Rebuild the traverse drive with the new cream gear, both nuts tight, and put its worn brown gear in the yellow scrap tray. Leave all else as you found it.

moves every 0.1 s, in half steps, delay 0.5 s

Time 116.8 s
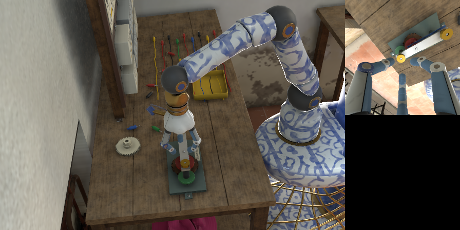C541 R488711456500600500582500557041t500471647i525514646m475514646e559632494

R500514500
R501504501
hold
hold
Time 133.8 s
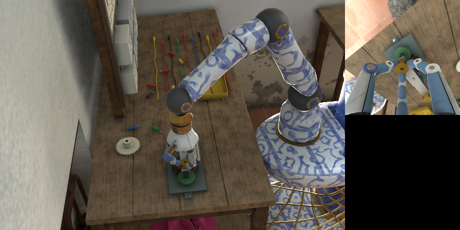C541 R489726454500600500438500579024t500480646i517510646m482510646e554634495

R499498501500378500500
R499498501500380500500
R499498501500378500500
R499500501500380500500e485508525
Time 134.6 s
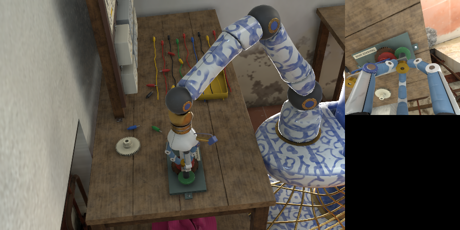C541 R489726455500600500437500423024t500480646i517510646m483510646e550635502

R500500500500378500500
R500500500500380500500
R500500500500378500500e475520531
R500500500500378500500
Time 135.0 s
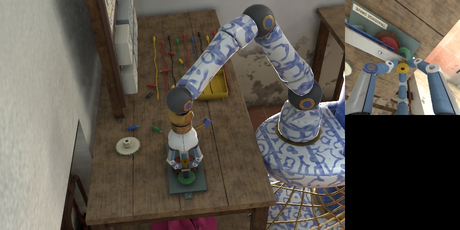C541 R489726455500600500520500402024t500480646i517510646m483510646e546637507

R500500500499378499500t500506497i491493495m509495496
R500500500499378499500t500502499i497498499m503498499
R500500500500394500500t500499500i501500500m500501500
R500500500500478500500t500499500i501501500m499501500
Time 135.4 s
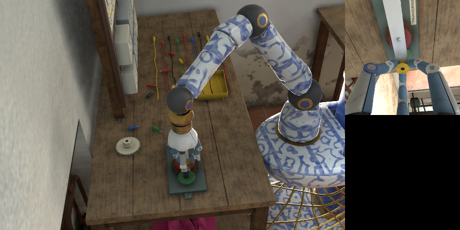C541 R489726455500600500589500454024t500480646i517511646m482510646e543639511

R500500500500568500500t500498500i502501500m499501500
R500500500500614500500t500498500i502501500m499501500
R500500500500622500500t500497500i503502500m497501500
R500498500500620500500t500497500i503502500
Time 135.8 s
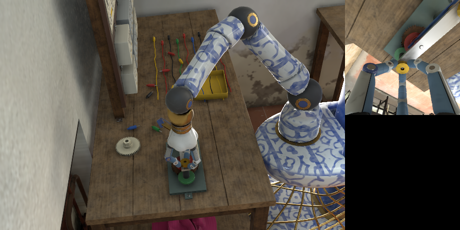C541 R489726455500600499591500541025t500480646i517511646m482510646e537644518

R500498500500620500500t500497500i503501500m498501500
R500498500500622500500m499501500
R500498500500622500500i502500500m499501500
R501498501500622500500t500499500e514490479
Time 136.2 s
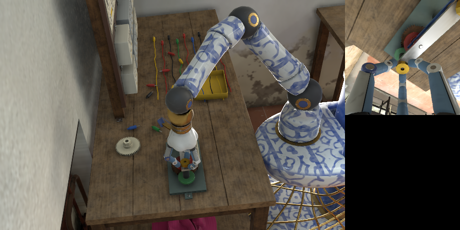C541 R489726455500600499599500516030t500477646i519512646m480512646e539643516

R500500500500620500500
R500500500500620500500
R500498500500620500500
R500498500500620500500
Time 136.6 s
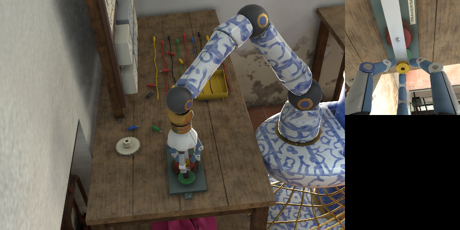C541 R489726455500600499575499434036t500474646i522513646m477513646e544639510

R500500500500620500500
R500500500500620500500
R500500500500620500500
R500498500500620500500
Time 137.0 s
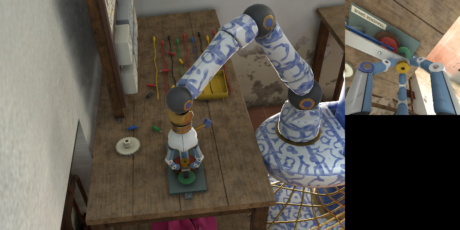C541 R489726455500600499494499400038t500473646i524513646m477514646e548636505

R500498500500620500500
R500500500500622500500
R500500500500622500500
R501500501500620500500
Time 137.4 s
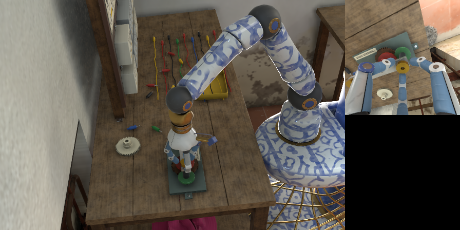C541 R489726455500600500419500442038t500473646i524513646m477514646e551635501

R501500501500620500500
R500500500500620500500
R500498500500622500500e505500493
R500498500500620500500
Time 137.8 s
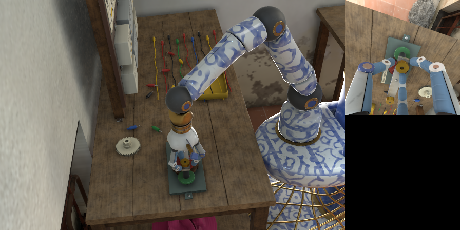C541 R489726455500600500403500526038t500473646i524513646m477514646e553634497

R500500500500622500500t500502500i498499500m502499500
R501500499500620500500t500504500i496498500m504498500
R500500500500612500500
R500498500500572500500t500504500i496498500m504498500
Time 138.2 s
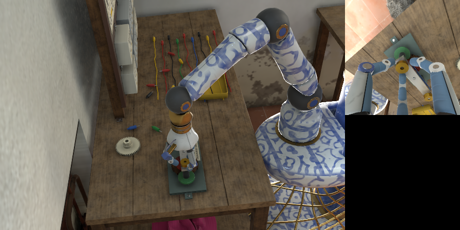C541 R489726455500600500460501592038t500473646i524513646m477514646e555634494

R500500500500526500500t500504500i496498500m504497500
Rt500504500i496498500
Rt500501500i497498499m503498499
R500500500501492499500t500505498i492496496m508495496
